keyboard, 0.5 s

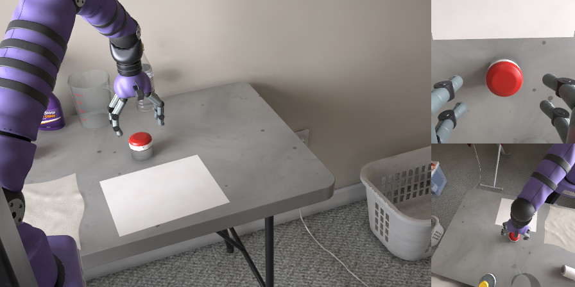R -230 676 1096, 0 100 0, -92 0 -39, 95, tips 18 -56 147, 18 55 147, -18 55 147, -18 -55 147. Camera 778, -2 56 83, 100 4 0

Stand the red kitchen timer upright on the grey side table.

> f44 x32 thumb 0 13 0 index 0 -20 0 middle 0 -20 0 ring 0 20 0
